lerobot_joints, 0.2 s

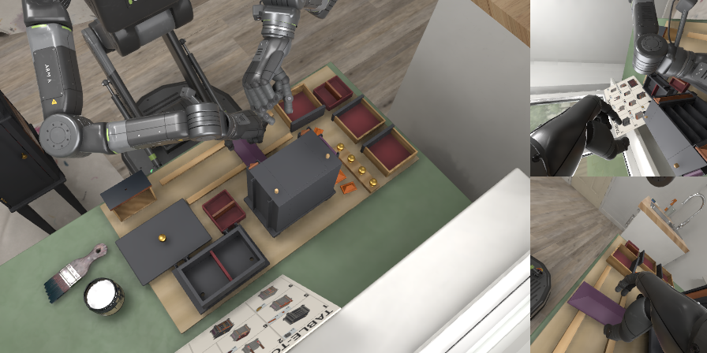R joints 65 26 -64 93 83 -70 -34, 459 -5 848, 1 0 -100, 0 100 0, 63, tips 15 8 125, 24 86 126, 6 86 125, -10 40 66, -21 39 60. L joints 81 15 -43 92 59 -79 -45, 587 -5 1127, 71 0 -71, -1 100 0, 14, tips 15 -26 124, 16 -67 125, 6 -44 74, -10 -40 66, -22 -39 60. Torso joints 255. Base. Camera 967 -325 1887, -34 26 -90, 59 81 1
{"right_j1.pos": 64.5, "right_j2.pos": 26.4, "right_j3.pos": -64.0, "right_j4.pos": 93.3, "right_j5.pos": 83.3, "right_j6.pos": -70.4, "right_j7.pos": -33.6, "right_grip.pos": 65, "right_thumb_x.pos": 15.1, "right_thumb_y.pos": 8.2, "right_thumb_z.pos": 124.6, "right_index_x.pos": 23.7, "right_index_y.pos": 85.9, "right_index_z.pos": 125.5, "right_middle_x.pos": 6.1, "right_middle_y.pos": 85.8, "right_middle_z.pos": 125.3, "right_ring_x.pos": -9.9, "right_ring_y.pos": 40.2, "right_ring_z.pos": 66.1, "right_little_x.pos": -21.1, "right_little_y.pos": 38.9, "right_little_z.pos": 59.6, "left_j1.pos": 81.4, "left_j2.pos": 15.2, "left_j3.pos": -43.1, "left_j4.pos": 91.9, "left_j5.pos": 59.1, "left_j6.pos": -79.1, "left_j7.pos": -44.9, "left_grip.pos": 15, "left_thumb_x.pos": 15.3, "left_thumb_y.pos": -26.1, "left_thumb_z.pos": 124.2, "left_index_x.pos": 15.6, "left_index_y.pos": -66.7, "left_index_z.pos": 125.3, "left_middle_x.pos": 6.0, "left_middle_y.pos": -43.7, "left_middle_z.pos": 74.4, "left_ring_x.pos": -9.9, "left_ring_y.pos": -40.3, "left_ring_z.pos": 66.2, "left_little_x.pos": -21.6, "left_little_y.pos": -39.1, "left_little_z.pos": 59.9, "t1.pos": 254.5, "forward.pos": 0.0, "left.pos": 0.0, "turn_left.pos": 0.0}

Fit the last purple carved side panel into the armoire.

{"right_j1.pos": 64.1, "right_j2.pos": 26.3, "right_j3.pos": -64.2, "right_j4.pos": 93.1, "right_j5.pos": 83.0, "right_j6.pos": -70.0, "right_j7.pos": -34.0, "right_grip.pos": 66, "right_thumb_x.pos": 15.0, "right_thumb_y.pos": 7.5, "right_thumb_z.pos": 123.8, "right_index_x.pos": 23.7, "right_index_y.pos": 86.1, "right_index_z.pos": 125.5, "right_middle_x.pos": 6.1, "right_middle_y.pos": 86.0, "right_middle_z.pos": 125.3, "right_ring_x.pos": -9.9, "right_ring_y.pos": 40.2, "right_ring_z.pos": 65.8, "right_little_x.pos": -20.8, "right_little_y.pos": 38.9, "right_little_z.pos": 59.4, "left_j1.pos": 81.4, "left_j2.pos": 15.3, "left_j3.pos": -43.1, "left_j4.pos": 91.9, "left_j5.pos": 59.1, "left_j6.pos": -79.0, "left_j7.pos": -44.9, "left_grip.pos": 15, "left_thumb_x.pos": 15.2, "left_thumb_y.pos": -26.3, "left_thumb_z.pos": 124.1, "left_index_x.pos": 15.4, "left_index_y.pos": -66.5, "left_index_z.pos": 125.3, "left_middle_x.pos": 6.0, "left_middle_y.pos": -43.7, "left_middle_z.pos": 74.6, "left_ring_x.pos": -9.9, "left_ring_y.pos": -40.5, "left_ring_z.pos": 66.5, "left_little_x.pos": -21.0, "left_little_y.pos": -39.1, "left_little_z.pos": 60.3, "t1.pos": 254.5, "forward.pos": -0.2, "left.pos": -0.1, "turn_left.pos": 0.0}
